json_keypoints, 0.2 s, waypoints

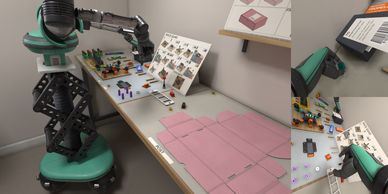R 382 -363 186, 1 0 -100, 65 76 1, 32, tips 15 14 124, 15 79 126, 6 43 74, -10 40 66, -22 39 60. L 663 299 18, 0 -1 -100, -92 40 -1, 10, tips 15 -27 124, 15 -62 126, 7 -43 71, -10 -40 63, -21 -39 57. Base. Camera -69 -1243 494, 41 78 -47, 88 -47 -1
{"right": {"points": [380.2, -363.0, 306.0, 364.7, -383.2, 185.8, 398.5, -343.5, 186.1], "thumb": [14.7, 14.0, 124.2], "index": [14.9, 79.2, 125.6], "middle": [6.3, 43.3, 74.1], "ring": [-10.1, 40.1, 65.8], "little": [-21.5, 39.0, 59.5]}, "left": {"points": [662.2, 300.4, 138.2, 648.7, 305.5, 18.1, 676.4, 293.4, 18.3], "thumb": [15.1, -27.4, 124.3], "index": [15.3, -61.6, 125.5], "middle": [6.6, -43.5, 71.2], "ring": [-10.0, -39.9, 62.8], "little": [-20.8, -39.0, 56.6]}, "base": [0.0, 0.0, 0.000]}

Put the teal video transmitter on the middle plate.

{"right": {"points": [380.1, -363.1, 306.0, 364.5, -383.3, 185.8, 398.5, -343.5, 186.1], "thumb": [14.9, 13.8, 124.2], "index": [14.9, 78.9, 125.6], "middle": [6.3, 43.3, 73.6], "ring": [-10.2, 40.1, 65.8], "little": [-20.8, 39.0, 59.5]}, "left": {"points": [662.2, 300.4, 138.3, 653.4, 303.4, 18.3, 671.7, 295.4, 18.4], "thumb": [15.9, -37.9, 121.7], "index": [16.5, -51.5, 122.7], "middle": [6.6, -43.5, 68.9], "ring": [-10.0, -39.9, 60.4], "little": [-20.8, -39.1, 54.6]}, "base": [0.0, 0.1, 0.000]}
